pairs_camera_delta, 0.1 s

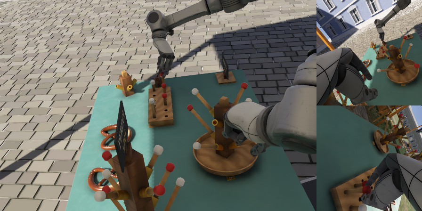R 20 -143 1421, -20 91 37, 49 42 -76, 8, tips 15 31 134, 17 65 135, 7 47 80, -11 44 71. L 185 77 666, 13 63 77, 53 61 -59, 12, tips 15 -31 134, 16 -71 136, 7 -47 80, -11 -44 71. Base. Camera 772, -13 -83 -54

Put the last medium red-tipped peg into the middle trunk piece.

R: position x=+0 y=+0 z=+0 grip=-8 thumb thumb_x=+1 thumb_y=+13 thumb_z=-4 index index_x=+2 index_y=-11 index_z=-4 middle middle_x=+0 middle_y=+0 middle_z=-4 ring ring_x=+0 ring_y=+0 ring_z=-3 | L: position x=+0 y=+0 z=+0 rotation rx=+0.1 ry=+0.0 rz=+0.0 grip=+1 thumb thumb_x=+0 thumb_y=+0 thumb_z=+0 index index_x=+0 index_y=+0 index_z=+0 middle middle_x=+0 middle_y=+0 middle_z=+0 ring ring_x=+0 ring_y=+0 ring_z=+0 | base forward=+0 left=+0 turn_left=+0.0
